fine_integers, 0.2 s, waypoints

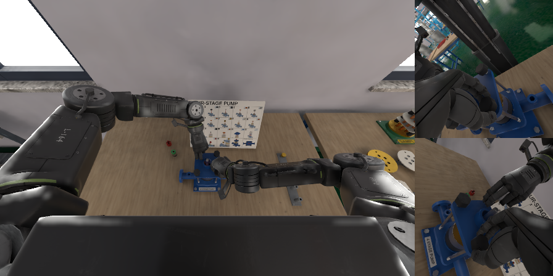R 314 -44 1027, 0 0 -100, 82 57 0, 21, tips 13 23 104, 21 57 106, 5 57 105, -8 35 48, -18 35 43. L 402 43 1028, 0 0 -100, 96 27 0, 22, tips 13 -23 104, 20 -58 106, 5 -58 105, -8 -36 47, -18 -35 43. Base. Head 0 57. Camera 126 -1 1588, 54 0 -84, 0 -100 0
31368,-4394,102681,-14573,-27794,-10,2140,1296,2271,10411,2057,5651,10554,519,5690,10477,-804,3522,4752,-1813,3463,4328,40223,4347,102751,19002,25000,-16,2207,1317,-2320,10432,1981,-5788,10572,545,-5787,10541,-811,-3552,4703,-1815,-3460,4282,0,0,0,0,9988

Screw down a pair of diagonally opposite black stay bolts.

31285,-4371,102731,-9272,-30011,113,1928,1296,2171,10411,1957,5751,10554,519,5790,10477,-815,3466,4798,-1788,3471,4339,40135,4367,102795,14255,27991,-9,2008,1317,-2220,10432,1981,-5788,10472,545,-5787,10441,-811,-3452,4703,-1779,-3437,4334,-6,3,1,-9,9987
